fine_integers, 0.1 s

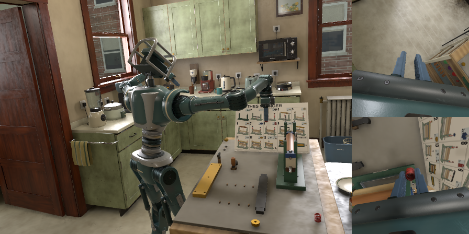R 445 -475 242, 1 1 -100, 86 51 1, 20. L 531 392 386, 63 -16 -76, -25 -97 0, 20. Base. Camera -861 -1367 655, 59 77 -23, 78 -62 -10
44504,-47477,24240,15604,27240,122,2015,53082,39213,38582,28519,-3608,10487,1987,0,0,0

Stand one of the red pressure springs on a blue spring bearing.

45800,-51963,28640,15592,27217,39,1822,53092,39199,38594,28517,-3610,10483,1987,-3,2,2
